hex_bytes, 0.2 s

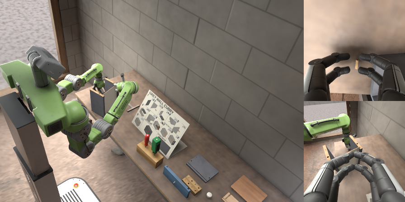R -129 1224 1472, -36 57 74, 90 0 44, 0, tips 18 -7 146, 18 6 146, -18 7 146, -18 -6 146. L -300 1519 1703, 8 99 -6, 79 -10 -61, 18, tips 18 17 131, 18 -17 130, -18 -17 130, -18 17 130. Base. Camera 2340, 6 67 74, 100 -8 0

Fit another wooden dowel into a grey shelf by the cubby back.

800800800800800800FFF80080080080080080080080080080080080082481681F7DF7EA819DB8800800800800800800800800800800800800800800800
